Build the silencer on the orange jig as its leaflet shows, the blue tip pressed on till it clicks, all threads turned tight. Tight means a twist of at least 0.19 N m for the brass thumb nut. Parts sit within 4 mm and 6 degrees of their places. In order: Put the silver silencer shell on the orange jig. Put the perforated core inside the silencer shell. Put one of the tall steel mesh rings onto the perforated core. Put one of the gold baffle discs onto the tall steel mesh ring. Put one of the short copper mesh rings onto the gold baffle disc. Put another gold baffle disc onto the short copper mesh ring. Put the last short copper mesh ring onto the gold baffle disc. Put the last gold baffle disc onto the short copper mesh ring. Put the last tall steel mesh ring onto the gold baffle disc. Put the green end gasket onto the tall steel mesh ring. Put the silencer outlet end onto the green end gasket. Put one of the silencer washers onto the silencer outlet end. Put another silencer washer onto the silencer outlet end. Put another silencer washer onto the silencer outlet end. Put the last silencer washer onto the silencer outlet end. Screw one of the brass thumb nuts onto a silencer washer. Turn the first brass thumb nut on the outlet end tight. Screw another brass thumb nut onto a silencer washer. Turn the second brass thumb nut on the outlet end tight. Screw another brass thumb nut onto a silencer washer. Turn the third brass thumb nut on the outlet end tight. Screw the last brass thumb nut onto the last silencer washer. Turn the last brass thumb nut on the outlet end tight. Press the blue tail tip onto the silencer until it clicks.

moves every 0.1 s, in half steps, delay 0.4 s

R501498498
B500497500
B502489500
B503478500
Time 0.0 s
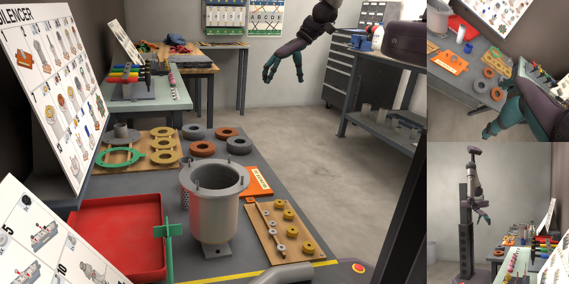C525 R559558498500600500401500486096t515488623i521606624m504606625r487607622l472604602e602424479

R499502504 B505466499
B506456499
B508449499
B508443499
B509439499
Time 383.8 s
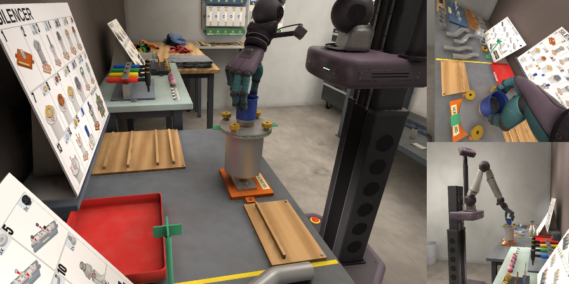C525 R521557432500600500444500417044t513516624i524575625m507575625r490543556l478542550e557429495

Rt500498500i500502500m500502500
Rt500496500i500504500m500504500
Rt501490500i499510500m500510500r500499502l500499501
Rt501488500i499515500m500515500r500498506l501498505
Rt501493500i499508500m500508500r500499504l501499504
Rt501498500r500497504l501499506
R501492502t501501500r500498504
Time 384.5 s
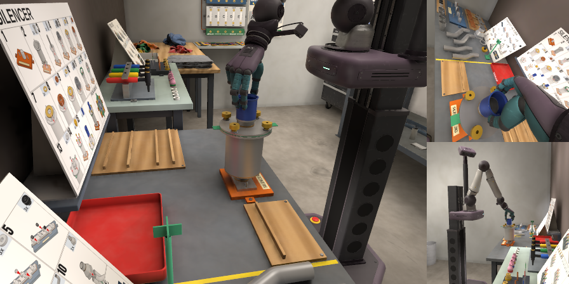C525 R521556432500600500444500417051t513513624i525579625m507579625r490543556l478542551e558429495

R501478502l501499504
R505452503t500501500l500500502
R512424505t500501500r500500502l500500501
R525408507
R545408510
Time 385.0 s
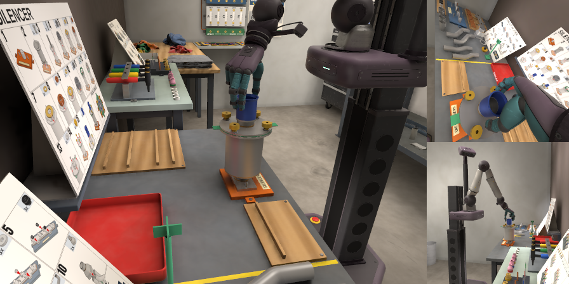C525 R521556432500600500444501417070t515504624i524589625m507589625r490540563l478540558e558429495

R558420512
R555440511
R543460511e565490525
R526478505e539494512
hold
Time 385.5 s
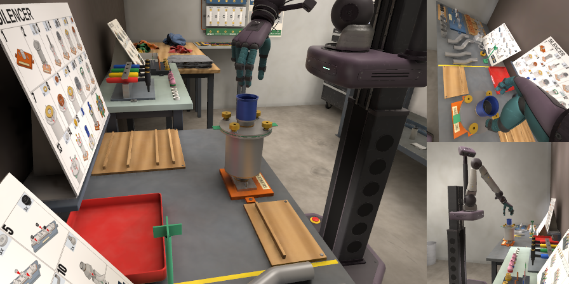C525 R525540433500600500444500417069t515505624i524589625m507589625r490540565l478539559e570425506

hold
hold
R501500502
hold
hold
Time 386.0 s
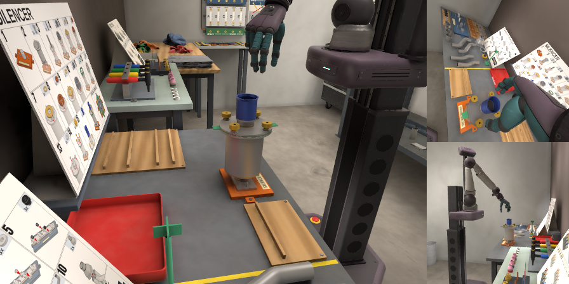C525 R532533435500600501444500417069t515505624i524589625m507589625r490540565l478539559e583422512

hold
hold
hold
hold
hold
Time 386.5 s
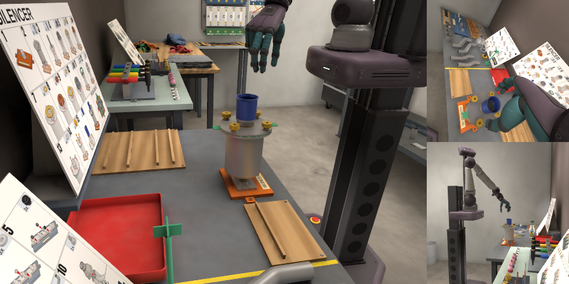C525 R532534435500600500444500417069t515505624i524589625m507589625r490540565l478539559e583422512

hold
hold
hold
hold
hold
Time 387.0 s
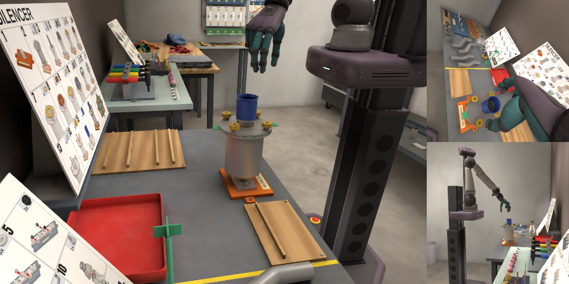C525 R532534435500600500444500417069t515505624i524589625m507589625r490540565l478539559e583422512

done
